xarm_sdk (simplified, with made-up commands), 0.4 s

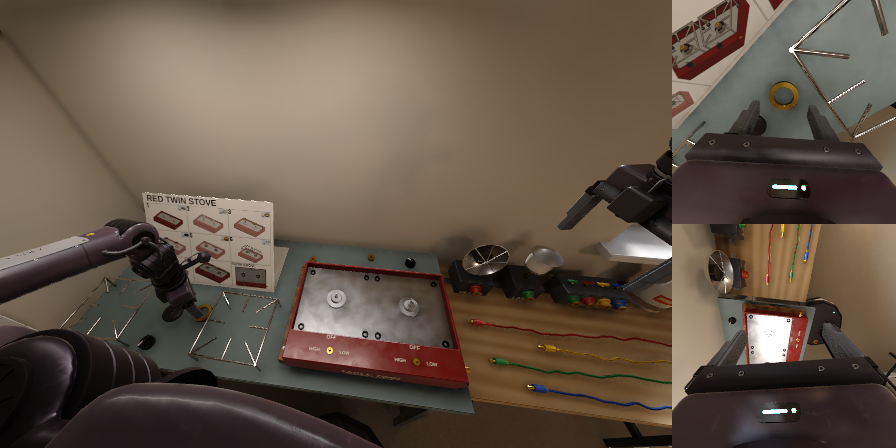R 489 -270 417, 0 0 -100, -90 -44 0, 110. L 269 526 67, 0 0 -100, -51 -86 0, 69. Base. Camera 130 32 698, 66 26 -70, 36 -93 0
right.set_servo_cartesian([489.2, -269.7, 417.0, 179.9, 0.2, -64.2])
right.set_gripper_position(850)
left.set_servo_cartesian([268.5, 526.4, 66.5, 179.7, 0.0, -30.6])
left.set_gripper_position(532)
base.move(0.0, 0.0, 0.0)

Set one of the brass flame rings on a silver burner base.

right.set_servo_cartesian([488.6, -270.4, 417.0, 180.0, 0.2, -64.1])
left.set_servo_cartesian([268.0, 526.8, 63.3, 180.0, 0.1, -30.5])
base.move(-0.1, 0.2, 0.0)
